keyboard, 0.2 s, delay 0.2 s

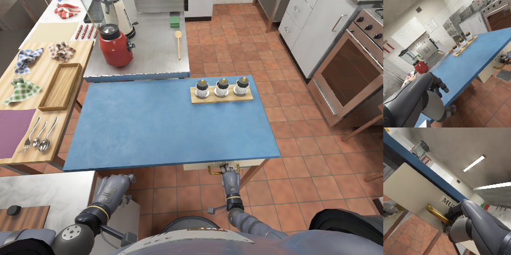R 152 850 293, -6 64 77, -5 -77 64, 0, tips 16 45 121, 23 55 124, 5 50 121, -10 41 60, -21 41 53. L -192 589 138, 4 97 25, -17 25 -95, 21, tips 15 -22 125, 15 -72 125, 7 -43 74, -10 -41 65, -21 -39 59. Base. Head -5 58. Camera 1610, 0 85 53, 100 0 0

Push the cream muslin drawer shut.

R> r1 s2 z41 thumb 0 2 0 index -1 4 0 middle 1 7 1 ring 0 0 1 little 0 0 1 L> x1
